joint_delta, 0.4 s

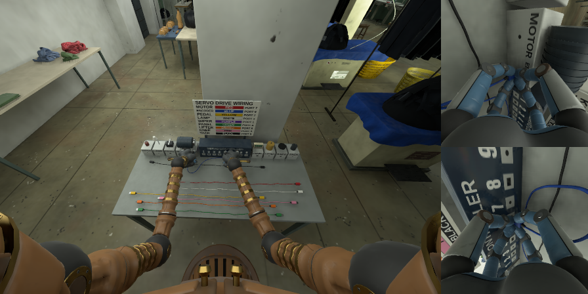R joints -10 9 -9 84 -16 -49 -107, 784 -74 55, 72 2 -69, -47 74 -47, 11, tips 0 -14 174, 16 -5 175, -4 17 176, -10 0 172. L joints 8 7 -9 86 6 -46 -137, 797 223 54, 72 -7 -69, 52 71 48, 10, tips 0 13 174, 16 5 176, -4 -17 176, -11 0 173. Torso joints 533. Base. Head 0 50. Camera 113 1 973, 64 0 -77, 0 -100 0

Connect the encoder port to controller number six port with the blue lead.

R492482503466401631602489t500508495i481505488m504480487r512500492 L503482500467527642484490t500492495i479495487m504521486r514501491 B500500500
